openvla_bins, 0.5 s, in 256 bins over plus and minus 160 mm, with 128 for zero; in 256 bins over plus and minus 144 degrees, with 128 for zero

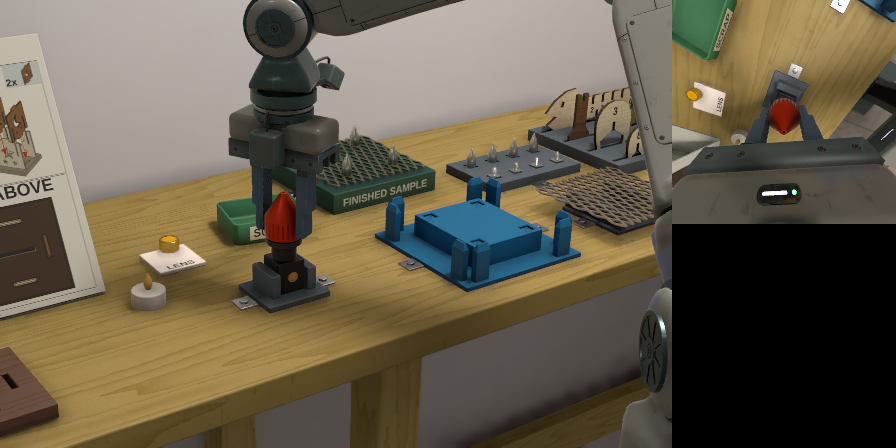R -57 -3 1227, -2 92 40, 88 20 -43, 40. Camera 576, 1 -92 -40

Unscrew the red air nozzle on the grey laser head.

129 128 128 129 79 107 0
